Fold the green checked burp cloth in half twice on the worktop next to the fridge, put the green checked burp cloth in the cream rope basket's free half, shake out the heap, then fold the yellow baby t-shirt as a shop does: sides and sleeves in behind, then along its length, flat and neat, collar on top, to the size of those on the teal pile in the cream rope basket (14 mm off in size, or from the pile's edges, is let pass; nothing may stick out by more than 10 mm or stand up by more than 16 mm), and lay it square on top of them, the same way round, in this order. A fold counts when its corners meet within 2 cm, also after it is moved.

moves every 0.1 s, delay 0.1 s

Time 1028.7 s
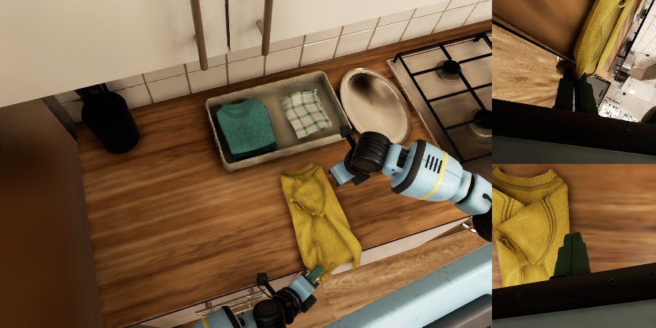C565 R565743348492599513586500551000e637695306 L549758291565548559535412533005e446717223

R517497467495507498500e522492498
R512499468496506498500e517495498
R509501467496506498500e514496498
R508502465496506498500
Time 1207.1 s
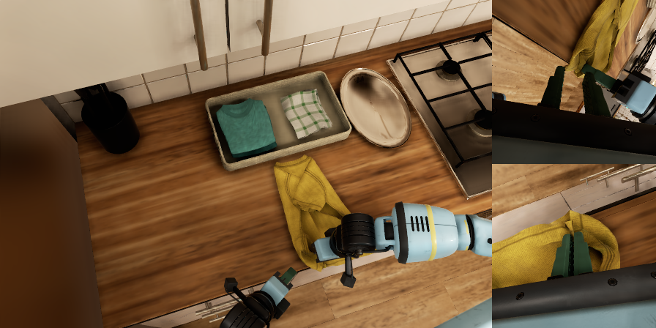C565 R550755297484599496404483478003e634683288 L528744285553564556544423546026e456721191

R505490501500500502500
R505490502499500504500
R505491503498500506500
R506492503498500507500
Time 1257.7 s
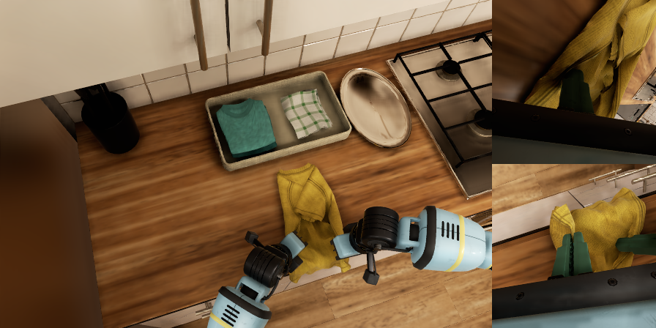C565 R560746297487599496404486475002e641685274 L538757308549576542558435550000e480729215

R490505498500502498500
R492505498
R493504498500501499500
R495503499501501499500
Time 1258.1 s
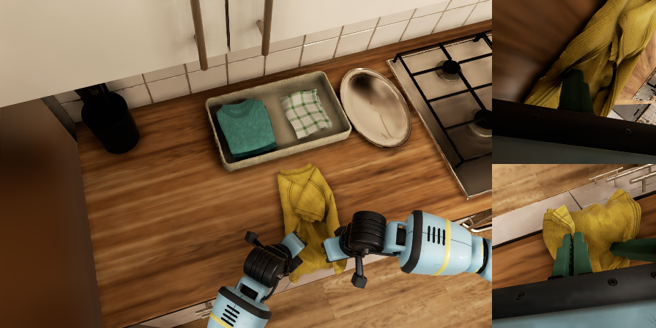C565 R556748296489599497403489477002e635686272 L538757308549576542558435550000e480729215

hold
hold
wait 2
R500501501
R501503501500500499500
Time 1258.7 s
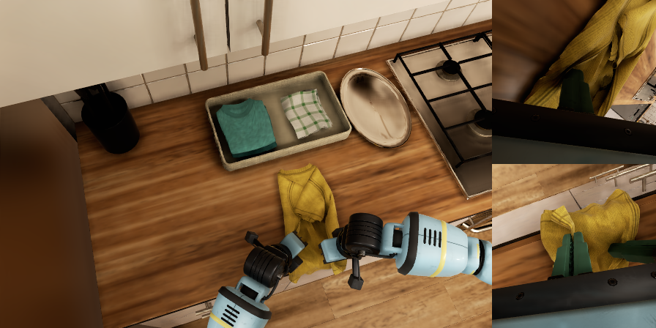C565 R555749296490599498403490478002e633686272 L538757308549576542558435550000e480729215

R502505501500500498500
R502506501500500498500
R502507501500500498500
R503507501501500498500
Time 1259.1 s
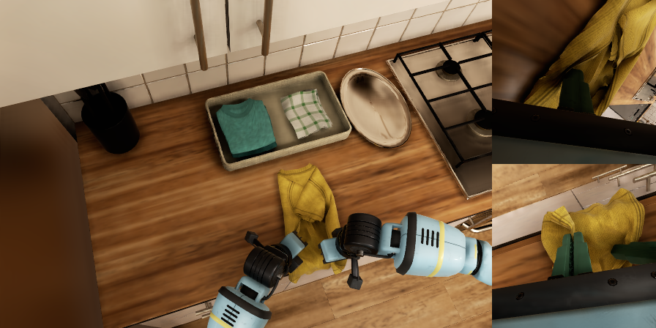C565 R555750296492600498403491478002e633687272 L538757308549576542558435550000e480729215

R503507501501500498500
R503507501500501498500
R502506501500501498500
R502505501501500498500
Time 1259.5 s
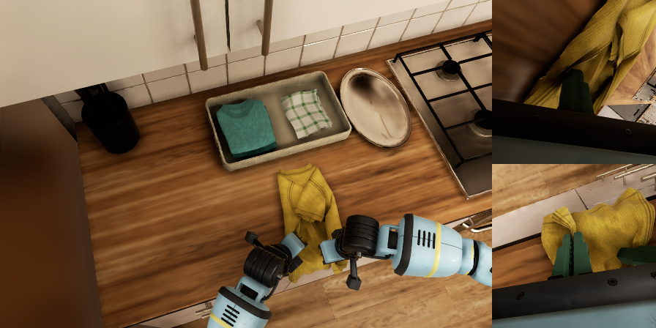C565 R557753296494600498403494478002e632688272 L538757308549576542558435550000e480729215

R501504500
R500503500500500499510
R499502500500500500507
R498500499500500500505
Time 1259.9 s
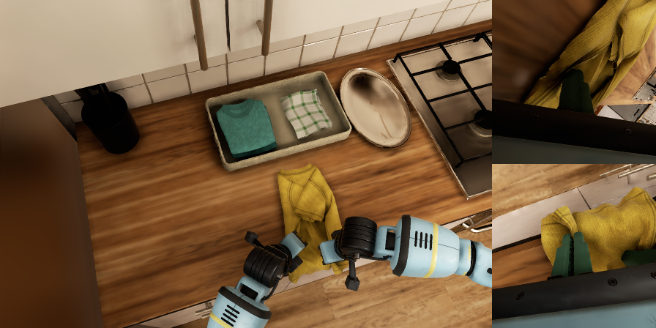C565 R557755297496600499403496478009e631689272 L538757308549576542558435550000e480729215

R498499499
R497499499500500500503
R497499500
R498497500
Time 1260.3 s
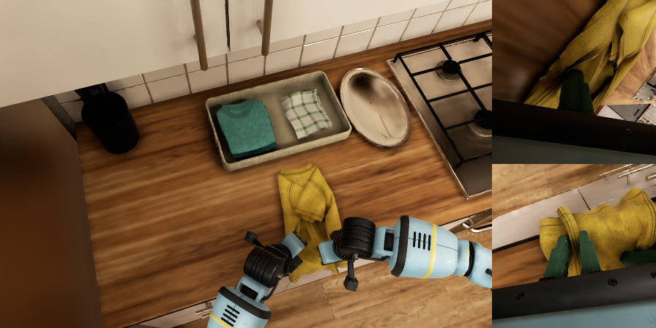C565 R556755296496600499403496478016e631689272 L538757308549576542558435550000e480729215

R499492500
R498488500
R498484500500500501500
R499483500499501502497
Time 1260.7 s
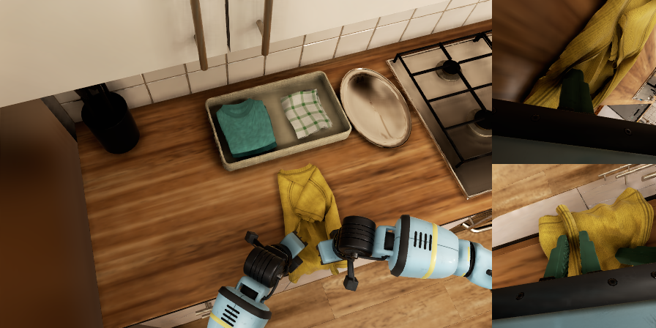C565 R555752296496600499403496478016e630688271 L538757308549576542558435550000e480729215

R503484501499502506500
R505486502498502511500
R510488504498502513500
R513490506498503513497
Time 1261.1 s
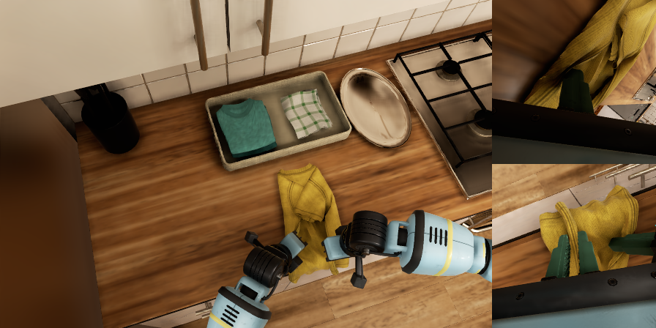C565 R556745296487599498403487480013e637685273 L538757308549576542558435550000e480729215

R516490507497503513500
R519490507497503513500
R520492507498503513500
R520494508498503513500
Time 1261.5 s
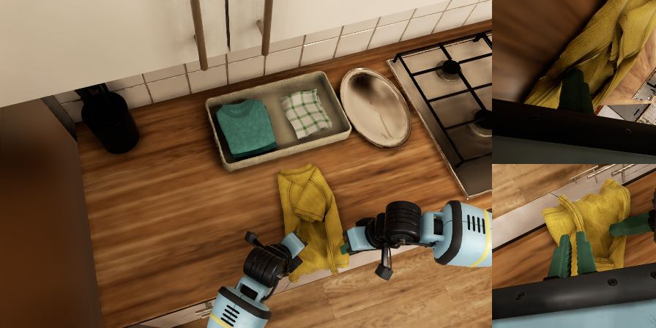C565 R563740299467594495407467485009e654684277 L538757308549576542558435550000e480729215

R519495508498502512500
R518496508498502511497
R516497510498503510500
R515498513499504508497e524505498
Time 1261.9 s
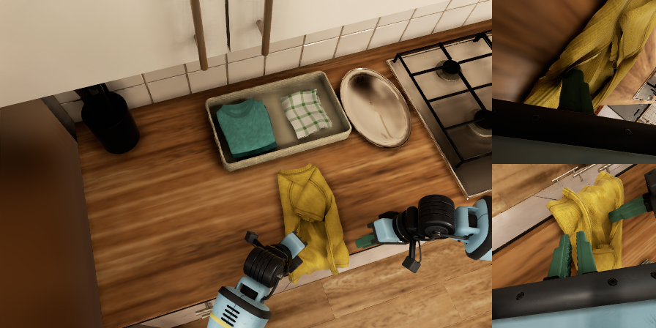C565 R572737303450587495414450490008e671688278 L538757308549576542558435550000e480729215

R513499513499504506497e519505498
R511498513499503506500e516508499
R509500510500502504500
R506500507500502503500
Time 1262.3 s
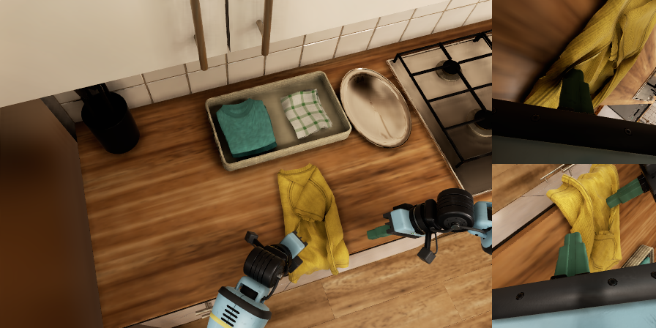C565 R578736308441580496420440495000e680692277 L538757308549576542558435550000e480729215

R503500504
hold
hold
hold
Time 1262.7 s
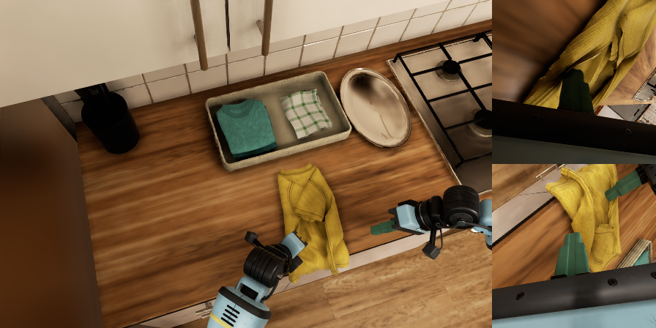C565 R579736310438579497421438497000e683693277 L538757308549576542558435550000e480729215

R495502500500499500500
R489503501 L501500501
R483504502500499500500 L501499501
R480505503500498500500 L502498501
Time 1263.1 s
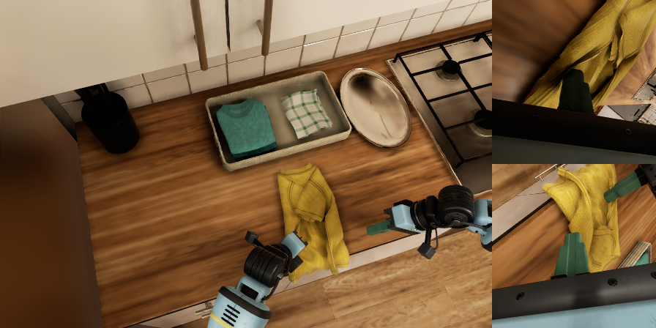C565 R576737310438579496421438496000e680693278 L538757309549576542558435550000e480729215

R480506503 L502496501
R481506502500499500500 L501496501
R482505502501498500500 L501495500
R483506502 L501495500
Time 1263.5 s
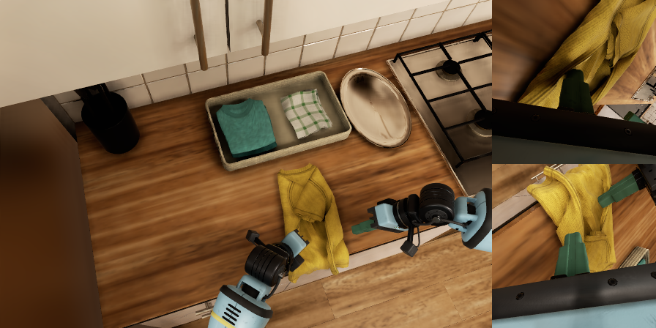C565 R568740311439579495421438494000e672695280 L539756309549576542558436550000e480728216

R484506502500499500500 L500495500
R486506502500498500500 L500496500
R487506501 L500495500
R488506501500499500500 L500494500500500500506
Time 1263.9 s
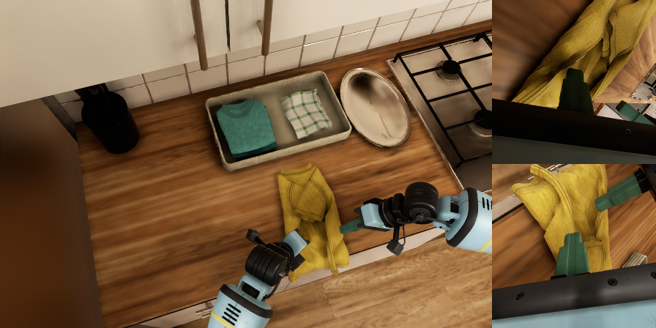C565 R561742312439579493422439492000e664697281 L539754309549576542558436550000e480727216

R489506501500499500500 L500494499499502501500
R490506501 L500493498498505503507
R491506501 L498492496498507504500
R492506500 L497492493497509505505
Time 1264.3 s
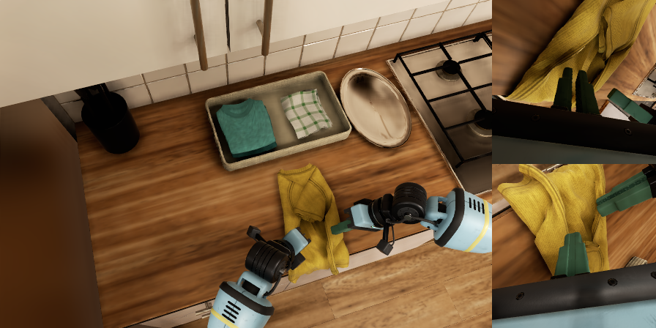C565 R556745312439579492422439491000e659699281 L539751308549578539561437549007e481725218

R492507500 L495491492497509505500
R493507501 L494490491497509506504
R494506501 L493491489496510506500
R494506500 L494493489496510505505
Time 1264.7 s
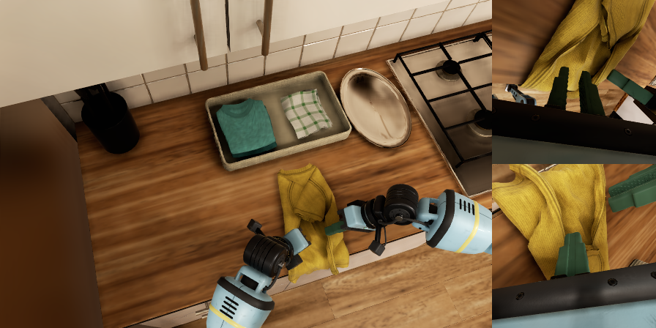C565 R553748313439579492422439491000e655701281 L536747304546584528573446541016e482721219

R496507500 L494495489497509505500
R497507500 L494497490497509506505
R498507501 L495499490497509506500
R499507501 L495501490498510505505
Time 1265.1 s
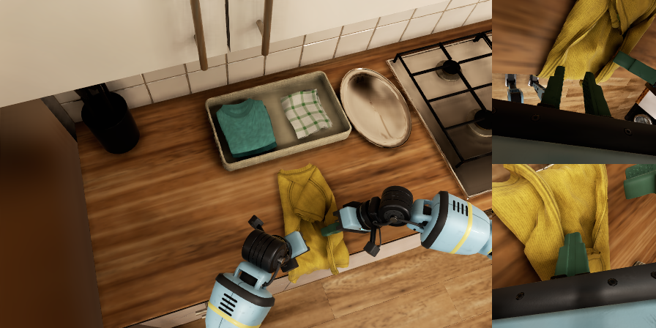C565 R551751313439579492422439491000e653703281 L533745300542589517583454533026e483718221

R499507501 L494502490498510505500
R499507500 L495502489498509505503
R499507500 L496502490499508505500
R500506500 L496502492499507504500
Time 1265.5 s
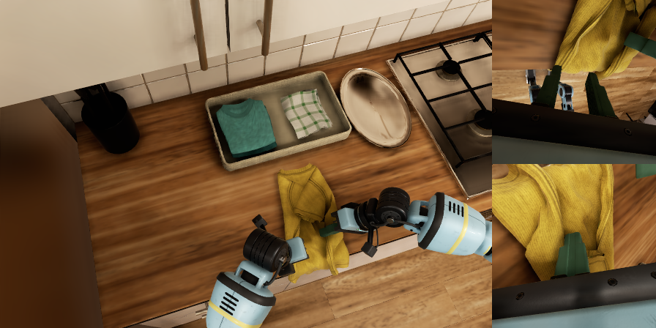C565 R550754313439579492422438491000e652704281 L531746295537592509590462521034e483716221

R500504500 L497502494499506503500
R500503500 L498503496499504502500
L499502497
L500500499500501501503
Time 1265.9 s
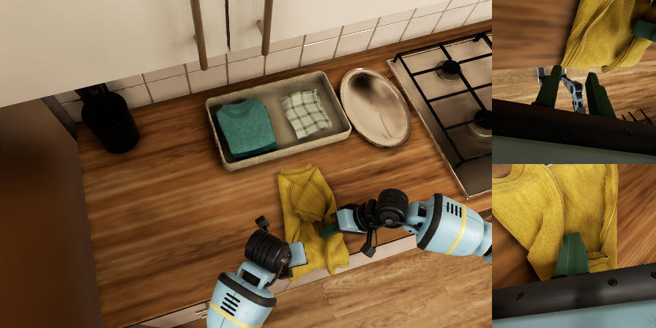C565 R550756313439579492422438491000e652706281 L530747293534594506593466515034e483716221

L500500500
L500500500500500500500
hold
hold
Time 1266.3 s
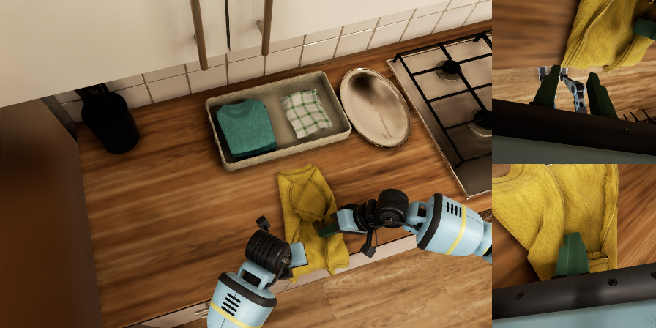C565 R550756313439579493422438491000e652706281 L530747293533594505593466514037e483716221

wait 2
R500501500
hold
R500502500
hold
R500502500
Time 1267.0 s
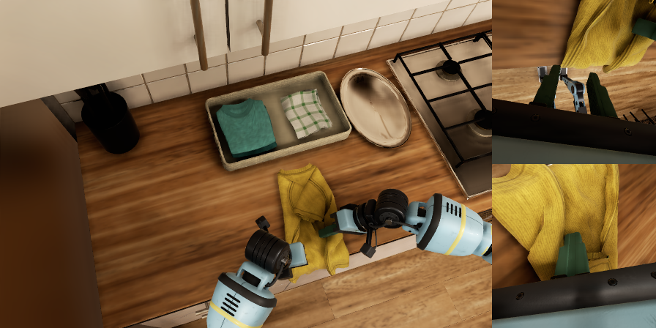C565 R550756313439579493422438491000e652706281 L530747292533594505593466514037e483716221

hold
R500501500
R500501500
R500502500
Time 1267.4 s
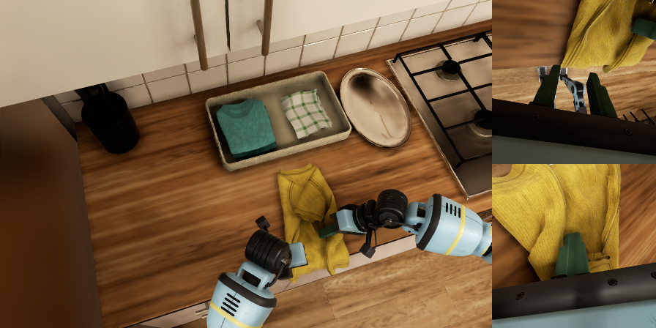C565 R550756313439579493422438491000e652706281 L530747292533594505593466514037e483716221

hold
R500501500
R500501500
R500502500
hold
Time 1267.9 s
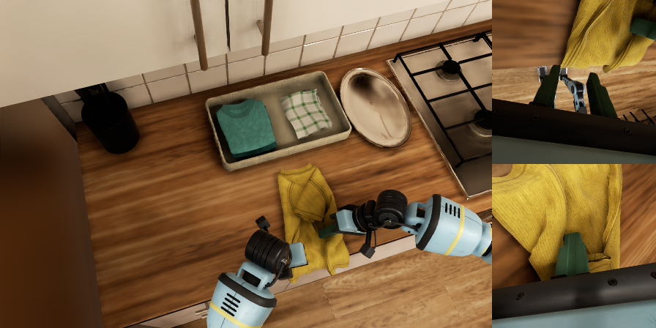C565 R550757313439579493422438491000e652706281 L530747292533594505593466514037e483716221

hold
L500503500500501501500
L501506500499503503500
R500502500 L501508500499505504500
L500509501500505505500
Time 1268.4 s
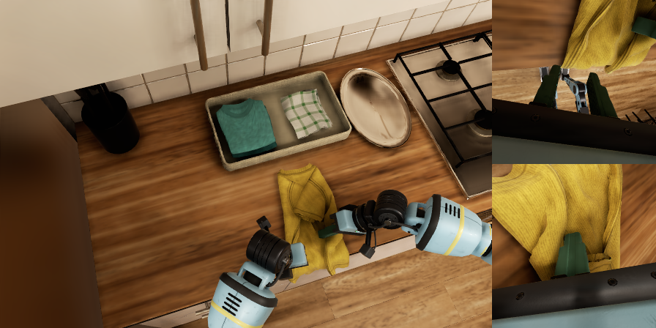C565 R550757313439579493422438491000e652707281 L530748292532595504594468512037e483716221

R500501500 L500511500500505505500
L501511500499505504497
L502511500499503503497
L502511500
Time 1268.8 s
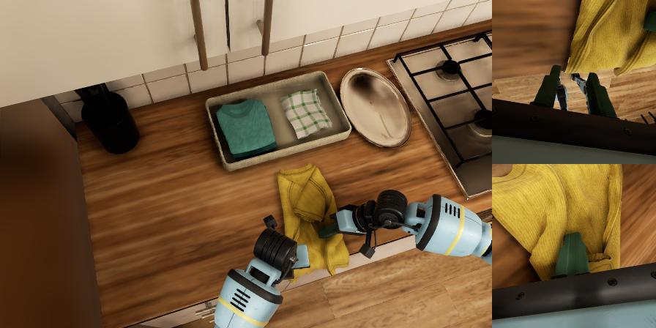C565 R550757313439579493422438491000e652707281 L530752292525597501597475505034e485716223

L501510500
L500508501
L500506501
L501504500
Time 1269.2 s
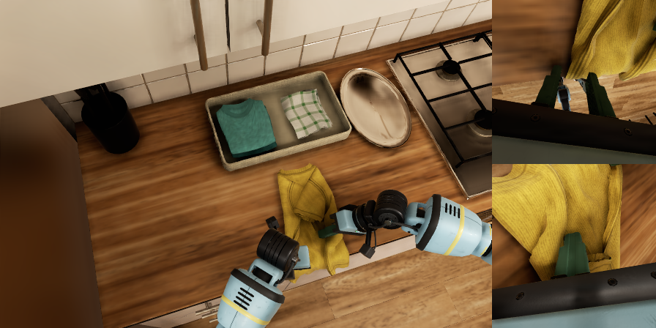C565 R550757313439579493422438491000e652707281 L531756293524597501597476505034e485718223

L501502500
L500501500
L500500500500500500492
L500500500
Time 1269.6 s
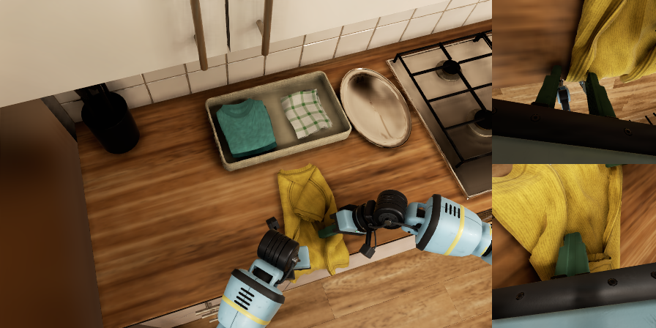C565 R550757313439579493422438491000e652707281 L531758293524597501597476505034e485719223

hold
hold
L499500500500500500492
hold
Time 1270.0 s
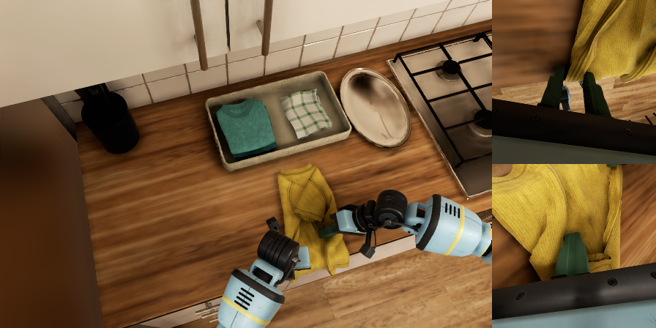C565 R550757313439579493422438491000e652707281 L531758293524597501597476505026e485719223

hold
hold
L500500501500500500492
hold
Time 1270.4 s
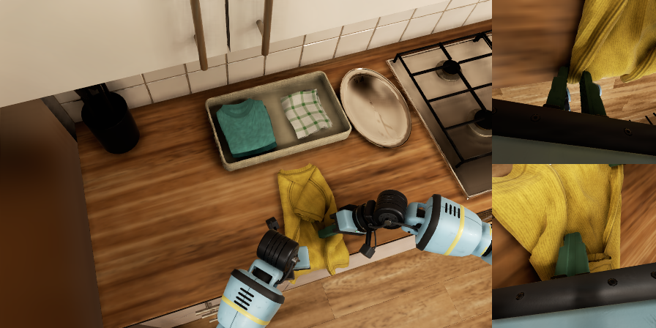C565 R550757313439579493422438491000e652707281 L531758292524597501597476505018e485719223

hold
hold
L501500500500500500496
hold
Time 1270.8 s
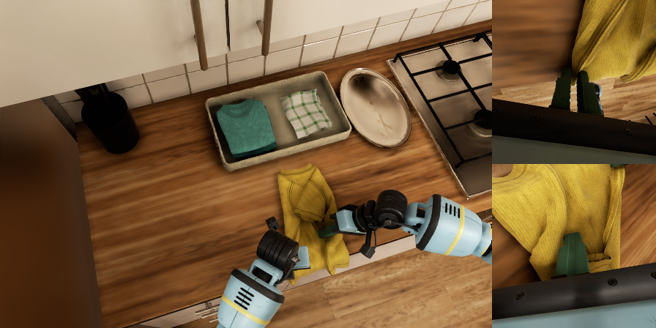C565 R550757313439579493422438491000e652707281 L531758293524597501597476505010e485719223

hold
L500500500500500500497
hold
hold
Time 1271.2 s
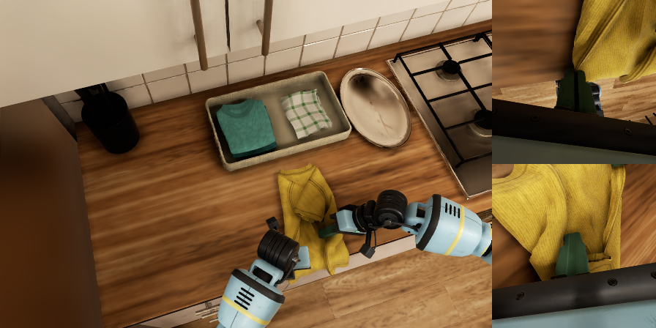C565 R550757313439579493422438491000e652707281 L531758293524597501597476505002e486719223

L499501500
hold
L499499500500499499500
L498497500500499497500
L497496499501498496500
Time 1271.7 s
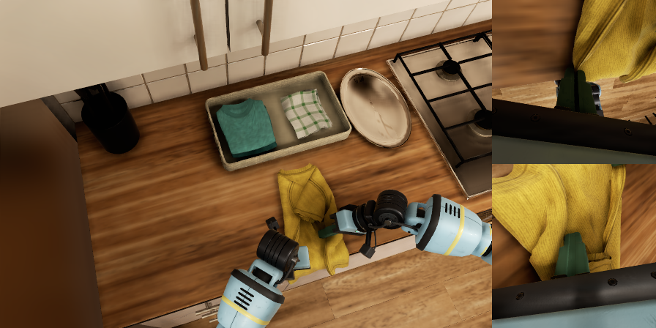C565 R550757313439579493422438491000e652707281 L531757293525597501597475505002e485719223

L496495499501497495500
L496493499500498495500
L495494500500498495500
L496495500500497496500
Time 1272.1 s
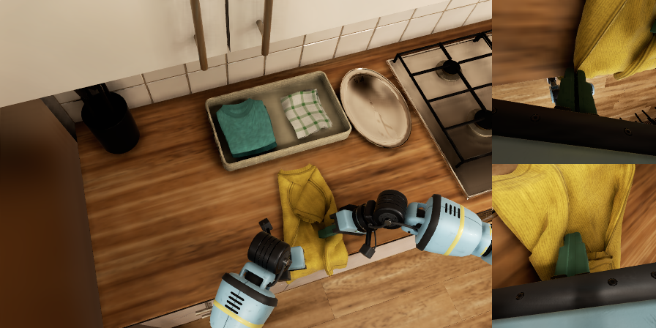C565 R550757313439579493422438491000e652707281 L529755292531595503595469508002e483719221

L497495499500498496500
L498496499500499497500
L498498500500499498500
hold
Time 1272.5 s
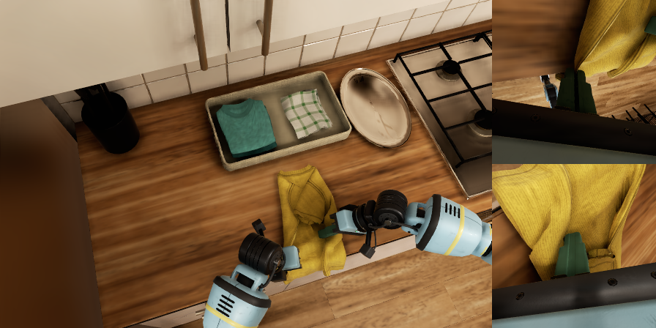C565 R550757313439579493422438491000e652707281 L528753292536593504593464510002e481719219

hold
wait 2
L501497499500499499500
L503493499501498499500
L504489499501497499500
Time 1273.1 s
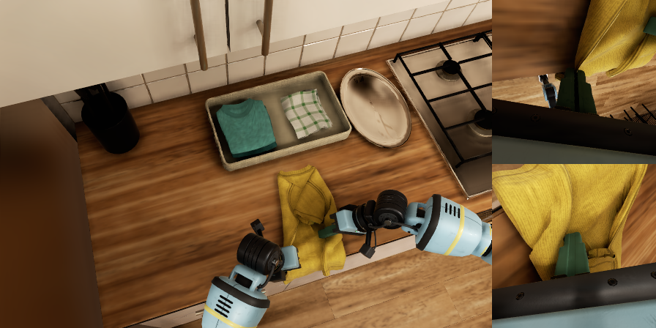C565 R550757313439579493422438491000e652707281 L528752292537593504592462511002e481720219

L506488499500497498500
L507488499500497498500
L508490499500497498500
L509493499500496499500
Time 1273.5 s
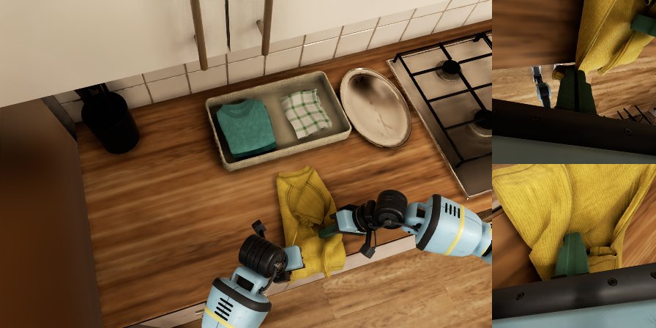C565 R550757313439579493422438491000e652707281 L530747291539592507591460515002e481718218

L510495500500496500500
L511496501500496501500
L512497502500496501500
L513498502500496501500
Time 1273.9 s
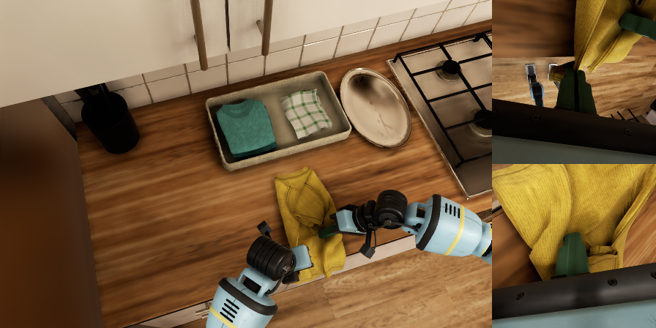C565 R550757313439579493422438491000e652707281 L535745291539592509589460520002e481717219

L513498501500496501500e504494505
L514498501499496501500
L513499502500496501500
L513502502500496500500
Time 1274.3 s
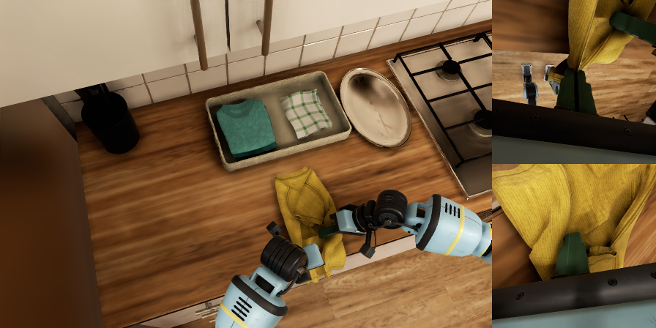C565 R550757313439579493422438491000e652707281 L541744292537592511589462526002e483715221

L513502502500495500500
L513503502500495500500
L512504502500495500500
L511505503500494500500
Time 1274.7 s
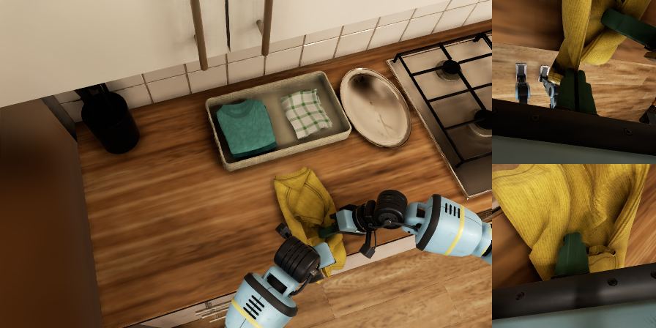C565 R550757313439579493422438491000e652707281 L546744292535593513587462532002e485715223

L511505504500494500500
L510506503500495500500
L508506503500496500500
L505504503500497500500
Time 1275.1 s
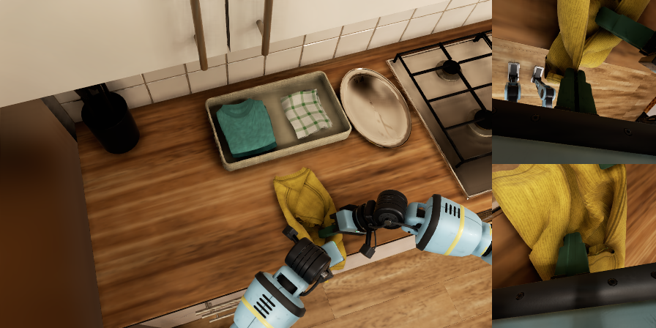C565 R550757313439579493422438491000e652707281 L551746294534593516584462538002e487716225

L504503502500498500500
hold
hold
hold
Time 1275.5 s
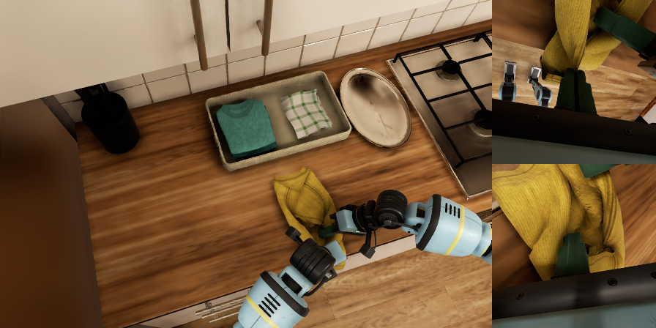C565 R550757313439579493422438491000e652707281 L553748294533593517583462541002e488717226

hold
L498501500499500501500
L495502499499501502500
L493503498499503502500
L492504498498504503500
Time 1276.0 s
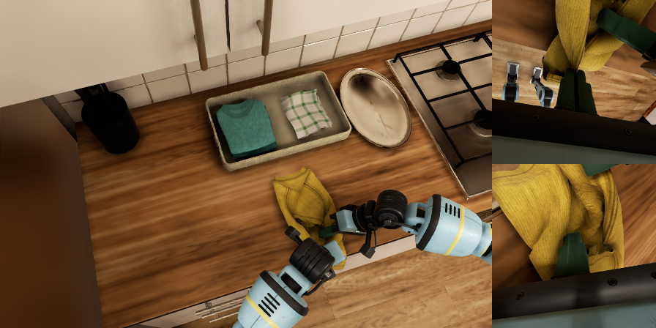C565 R550757313439579493422438491000e652707281 L552749294532593516584464540002e488717226

L493505499498503504500
L495506499498503504500
L496507499498503504500
L496507500498502503500
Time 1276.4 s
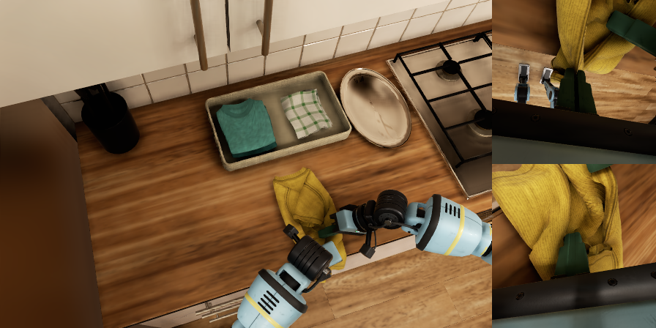C565 R550757313439579493422438491000e652707281 L549751293528595512588470537002e488716226

L496507501499501503500
L497507500499501503500
L499506500499501502500
L500504500499501502500
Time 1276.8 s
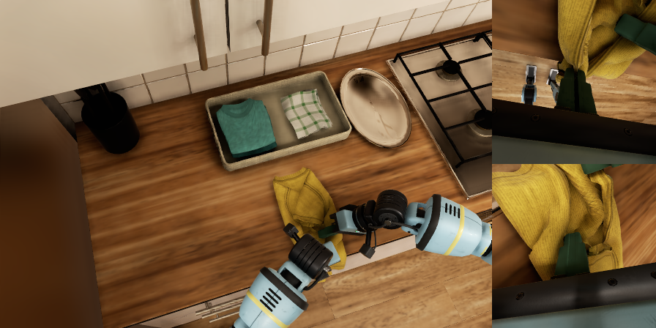C565 R550757313439579493422438491000e652707281 L547754293524597509590474535002e489716227

L500502500
hold
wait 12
L499498501500501499500
L498495501
